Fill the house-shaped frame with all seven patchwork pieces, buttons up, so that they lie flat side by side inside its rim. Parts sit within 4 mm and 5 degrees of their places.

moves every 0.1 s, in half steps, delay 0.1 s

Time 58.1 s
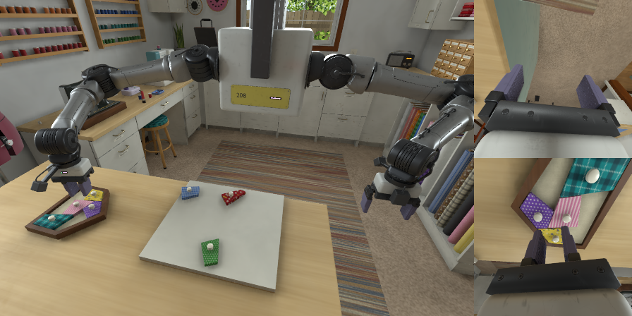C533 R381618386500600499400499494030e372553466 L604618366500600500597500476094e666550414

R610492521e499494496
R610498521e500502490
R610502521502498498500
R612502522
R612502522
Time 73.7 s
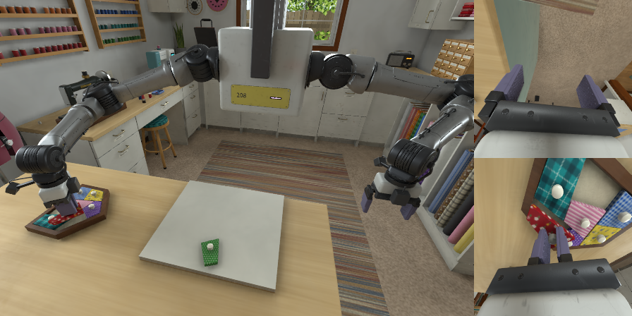C533 R375625370500600500460500592015e377566450 L604618366500600500597500476094e666550414

hold
R500512498
R500524498
R502528500
R502522500
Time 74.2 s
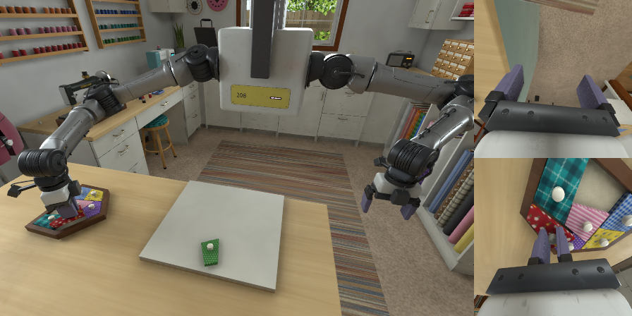C533 R375628370500600500460500592015e378567450 L604618366500600500597500476094e666550414

R500518500
R500514500
R500510500
R500508500
hold
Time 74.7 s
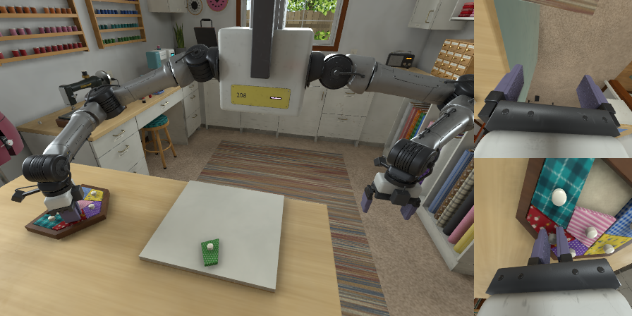C533 R375632370500600500460500592015e379568449 L604618366500600500597500476094e666550414

hold
R500500500500500500515
hold
hold
hold
hold
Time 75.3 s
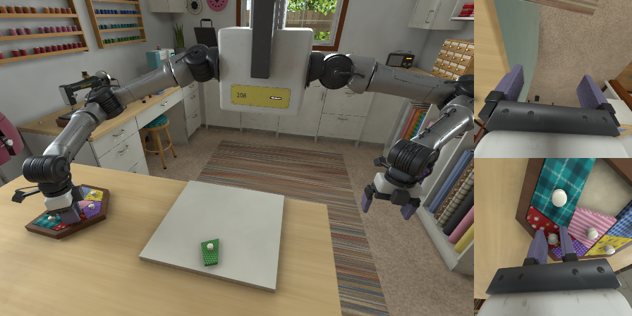C533 R375633370500600500460500592030e379569449 L604618366500600500597500476094e666550414

hold
R500498500
R500488500
R502476500
R507458497
R518448494
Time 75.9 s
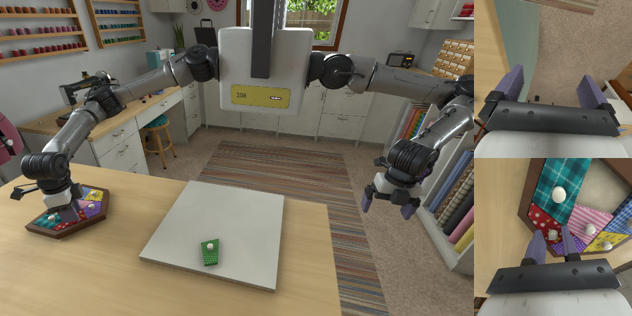C533 R375628370499600500460500592030e378567450 L604618366500600500597500476094e666550414

R548444488
R576448481500500498507e499486484
R597462476
R602480473
R606492473
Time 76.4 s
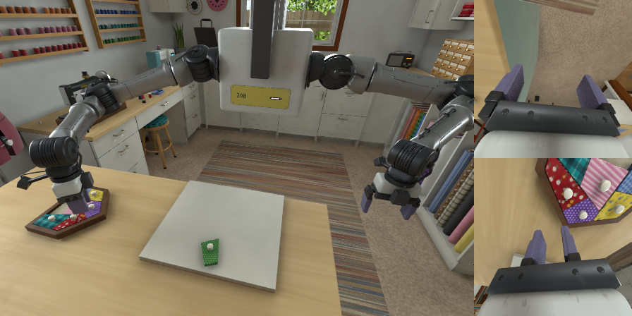C533 R394617365500600500460500592030e379565445 L604618366500600500597500476094e666550414

R606498473500498500500
R606500473
R605502475
R605502475
R606500473
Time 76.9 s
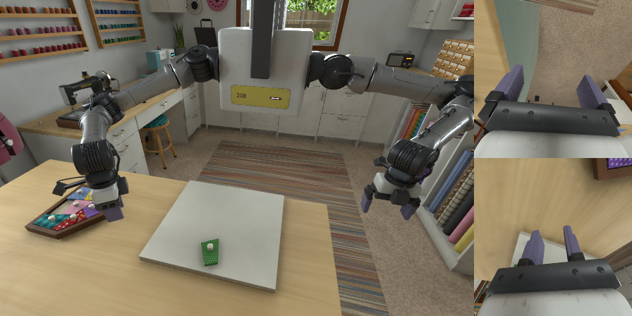C533 R422617359500600500459500591037e386571432 L604618366500600500597500476094e666550414

R606500473
R606500473500498500500
R606500473
R606500473
R604500473
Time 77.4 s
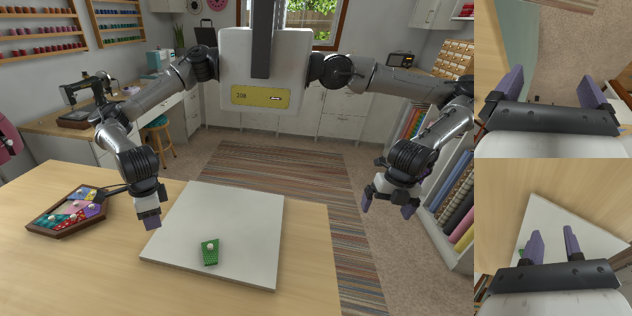C533 R449617352500600500459500591037e399576416 L604618366500600500597500476094e666550414

R605502475e563510442
R603506475500498500500e567508443
R601512475e570510447
R590518478
R575520483
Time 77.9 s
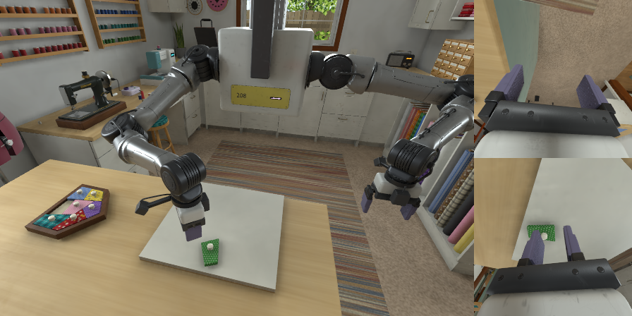C533 R475619346500600500458499591037e417579402 L605618366500600500597500476094e666550414

R548516488
R524512495
R507506497
hold
R500500500
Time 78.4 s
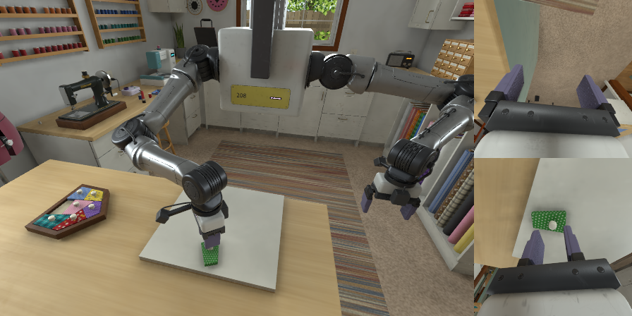C533 R482621344500600500458500591037e423580400 L604618366500600500597500476094e666550414

hold
R500502500
R500514500
R500530500
R500540500
R500540500498500500473
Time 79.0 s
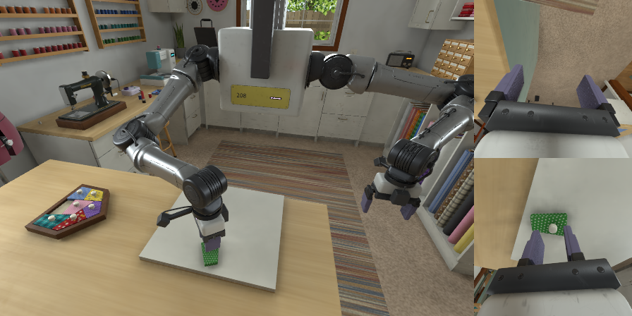C533 R482626344500600500458500591037e423582400 L604618366500600500597500476094e666550414

R502530500
R500520500
R500510500
R500504500
R500500500
